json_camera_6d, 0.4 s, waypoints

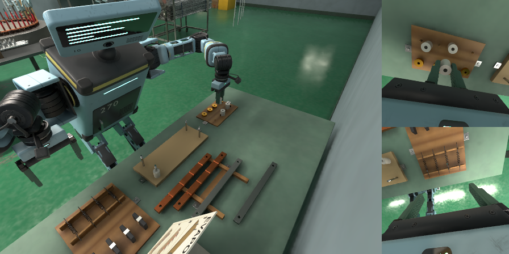R -383 120 592, 3 77 64, -62 52 -59, 110. L 155 -146 1091, 2 76 64, -62 51 -59, 25. Base. Camera 674, -2 -76 -65
{"right": {"position": [-0.383, 0.120, 0.592], "rotation": [0.785, 0.381, -0.489, -0.619, 0.517, -0.591], "gripper": 0.110}, "left": {"position": [0.155, -0.146, 1.091], "rotation": [0.784, 0.389, -0.483, -0.620, 0.514, -0.593], "gripper": 0.025}, "base": [0.000, 0.000, 0.000]}

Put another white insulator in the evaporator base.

{"right": {"position": [-0.383, 0.120, 0.592], "rotation": [0.785, 0.381, -0.489, -0.619, 0.517, -0.591], "gripper": 0.110}, "left": {"position": [0.113, -0.153, 1.023], "rotation": [0.784, 0.391, -0.482, -0.621, 0.515, -0.592], "gripper": 0.021}, "base": [0.000, 0.000, 0.000]}
